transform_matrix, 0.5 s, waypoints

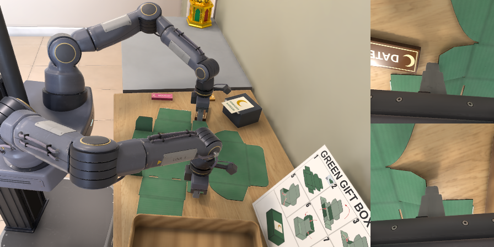R 576 -189 38, 0 1 -100, -1 -100 -1, 0. L 579 181 39, 0 -1 -100, 0 -100 1, 0. Base. Camera 507 -795 842, 1 76 -65, 99 6 9
right matrix: 1.000 -0.008 -0.003 0.576 -0.008 -1.000 0.014 -0.189 -0.003 -0.014 -1.000 0.038; gripper: 0.000
left matrix: 1.000 -0.004 0.000 0.579 -0.004 -1.000 -0.010 0.181 0.000 0.010 -1.000 0.039; gripper: 0.000
base: 0.000 0.000 0.000

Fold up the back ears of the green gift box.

right matrix: 1.000 -0.008 -0.006 0.576 -0.008 -0.999 0.039 -0.197 -0.006 -0.039 -0.999 0.013
left matrix: 1.000 -0.004 -0.003 0.578 -0.004 -0.999 -0.035 0.188 -0.003 0.035 -0.999 0.014
